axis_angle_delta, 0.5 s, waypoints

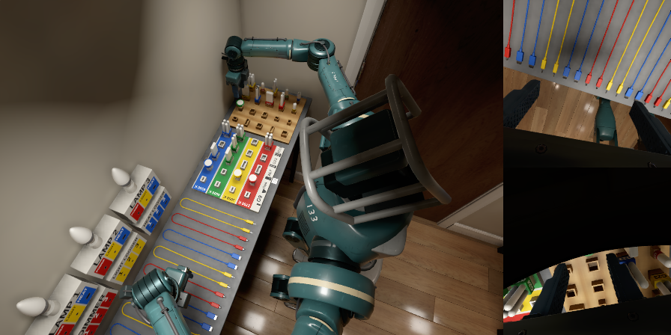R 487 -494 137, 0 0 -100, -11 -99 0, 47. L 394 314 234, 0 0 -100, 0 -100 0, 110. Base. Camera 169 322 1045, 16 -46 -87, -96 -27 -4

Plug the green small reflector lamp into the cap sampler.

right position: 0.0 0.1 -7.9; rotation: 0.08 0.98 -0.20 0.3
left position: 0.0 0.0 0.0
base: 0.0 0.0 0.0
